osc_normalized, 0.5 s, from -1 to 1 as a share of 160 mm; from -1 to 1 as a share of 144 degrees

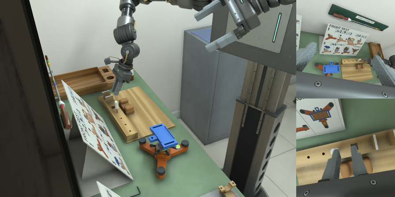R 402 -493 144, 41 -14 -90, -33 -94 0, 22. L 482 26 591, 51 -65 -56, -57 -74 34, 110. Base. Camera 1062 406 843, -58 -59 -56, -71 71 -2

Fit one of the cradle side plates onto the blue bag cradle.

[-0.119, -0.391, -0.175, -0.010, -0.031, 0.002, 0.61, 0.000, 0.000, 0.000, 0.000, 0.000, 0.000, -1.00, 0.000, 0.000, 0.000]
